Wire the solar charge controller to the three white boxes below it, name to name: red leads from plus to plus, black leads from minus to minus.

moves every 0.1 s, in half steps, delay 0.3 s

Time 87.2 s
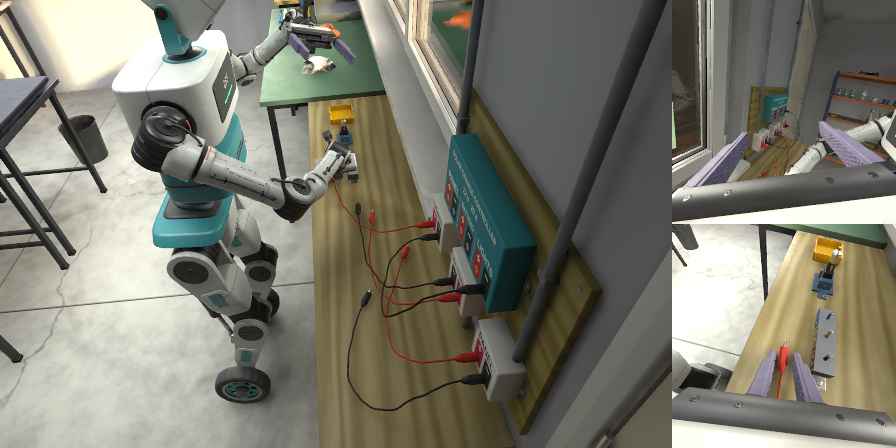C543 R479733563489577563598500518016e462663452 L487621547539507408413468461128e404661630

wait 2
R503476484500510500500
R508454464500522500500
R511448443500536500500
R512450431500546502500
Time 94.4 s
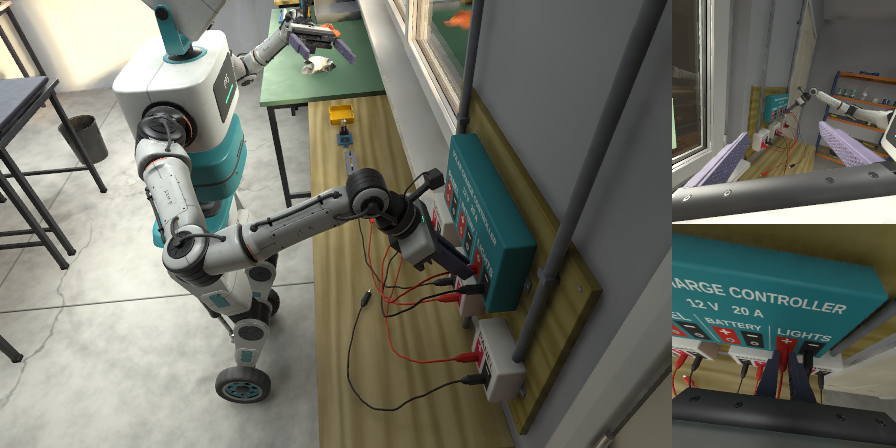C543 R548657386566575504507500400016e432628375 L487621547539507408413468461128e404661630

L498498500
R498498500500500500500
hold
hold
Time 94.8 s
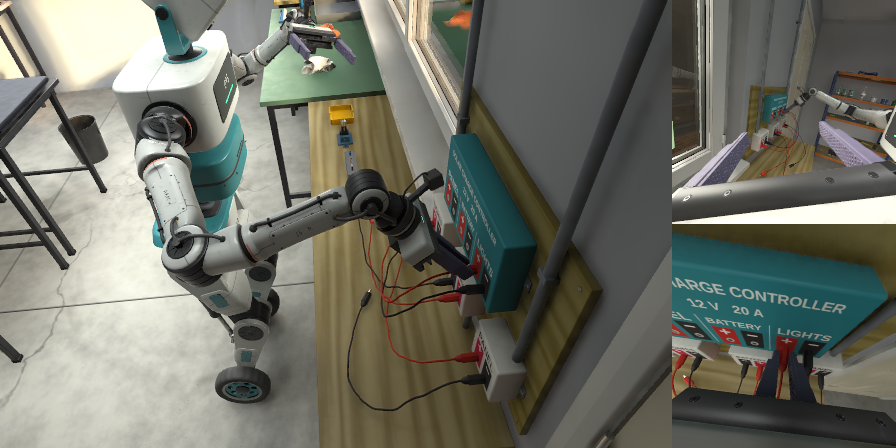C543 R548657386566575504507500400016e432628376 L487621547538507408413468462128e405661630

hold
R500500500
hold
hold
hold
R500500500500500500510
R500500500500500500509
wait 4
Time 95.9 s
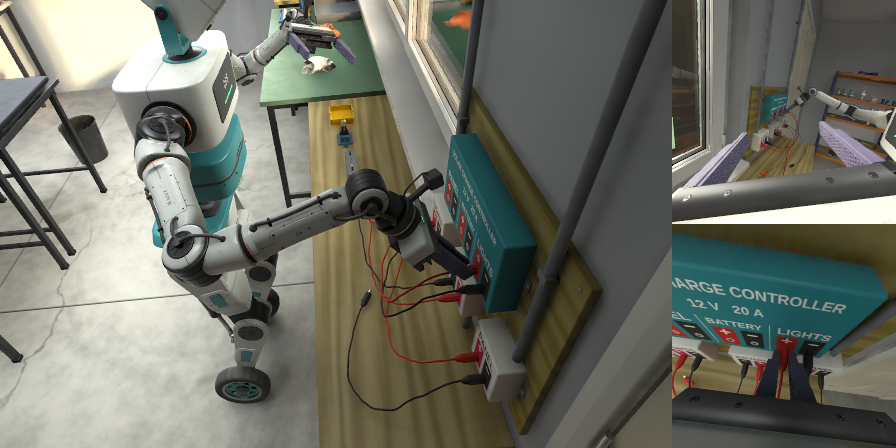C543 R548657386566575504507500400020e432628376 L487621547538507408413468462128e405661630

hold
R484488509
R463472520
R450478543502500502500
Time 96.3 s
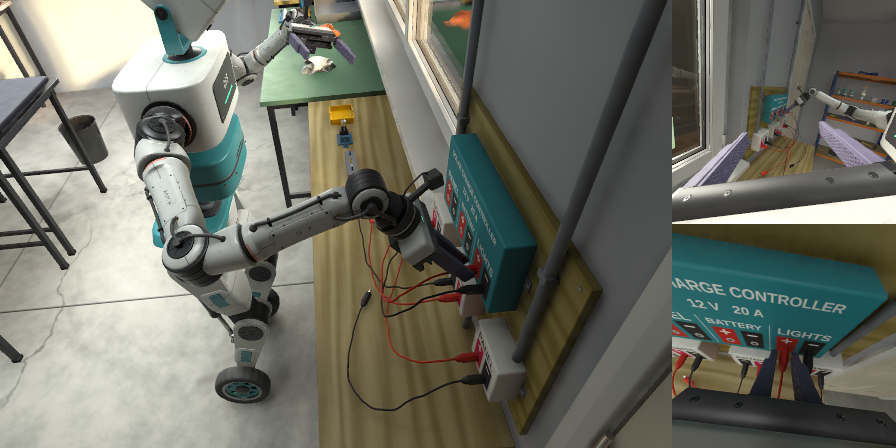C543 R548657386566575504507500400025e432628376 L487621547538507408413468462128e405661630

R448502571502498502505
R452528589500488502500
R455544596500472502500
R459550598500464502500
